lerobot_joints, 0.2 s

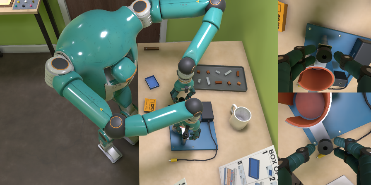R joints 94 22 -70 70 -98 90 -137, 516 30 124, 1 0 -100, 92 39 1, 33, tips 0 -26 146, 12 24 147, -12 25 146. L joints 102 67 -96 126 -94 66 137, 383 162 120, 7 -4 -100, 56 83 1, 32, tips 0 25 145, 12 -24 147, -12 -24 147. Torso joints 468. Base. Camera 742 -474 1262, -39 38 -84, 71 70 -2
{"right_j1.pos": 94.1, "right_j2.pos": 22.4, "right_j3.pos": -70.0, "right_j4.pos": 69.6, "right_j5.pos": -97.5, "right_j6.pos": 89.8, "right_j7.pos": -137.0, "right_grip.pos": 26, "right_thumb_x.pos": 0.0, "right_thumb_y.pos": -26.0, "right_thumb_z.pos": 145.8, "right_index_x.pos": 11.5, "right_index_y.pos": 24.4, "right_index_z.pos": 146.7, "right_middle_x.pos": -11.5, "right_middle_y.pos": 24.5, "right_middle_z.pos": 146.4, "left_j1.pos": 102.1, "left_j2.pos": 66.8, "left_j3.pos": -96.0, "left_j4.pos": 126.3, "left_j5.pos": -94.2, "left_j6.pos": 65.8, "left_j7.pos": 137.3, "left_grip.pos": 26, "left_thumb_x.pos": 0.0, "left_thumb_y.pos": 25.4, "left_thumb_z.pos": 145.5, "left_index_x.pos": 11.5, "left_index_y.pos": -24.0, "left_index_z.pos": 146.8, "left_middle_x.pos": -11.5, "left_middle_y.pos": -24.4, "left_middle_z.pos": 146.8, "t1.pos": 467.6, "forward.pos": 0.0, "left.pos": 0.0, "turn_left.pos": 0.0}

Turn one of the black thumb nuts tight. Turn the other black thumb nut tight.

{"right_j1.pos": 94.3, "right_j2.pos": 22.8, "right_j3.pos": -70.9, "right_j4.pos": 69.7, "right_j5.pos": -96.8, "right_j6.pos": 89.0, "right_j7.pos": -159.1, "right_grip.pos": 26, "right_thumb_x.pos": 0.0, "right_thumb_y.pos": -26.0, "right_thumb_z.pos": 144.9, "right_index_x.pos": 11.5, "right_index_y.pos": 24.6, "right_index_z.pos": 146.4, "right_middle_x.pos": -11.5, "right_middle_y.pos": 24.8, "right_middle_z.pos": 146.4, "left_j1.pos": 101.9, "left_j2.pos": 66.9, "left_j3.pos": -96.1, "left_j4.pos": 126.4, "left_j5.pos": -94.3, "left_j6.pos": 65.6, "left_j7.pos": 159.4, "left_grip.pos": 26, "left_thumb_x.pos": 0.0, "left_thumb_y.pos": 25.5, "left_thumb_z.pos": 145.4, "left_index_x.pos": 11.5, "left_index_y.pos": -23.4, "left_index_z.pos": 146.7, "left_middle_x.pos": -11.5, "left_middle_y.pos": -24.0, "left_middle_z.pos": 146.7, "t1.pos": 467.4, "forward.pos": 0.0, "left.pos": 0.0, "turn_left.pos": 0.0}
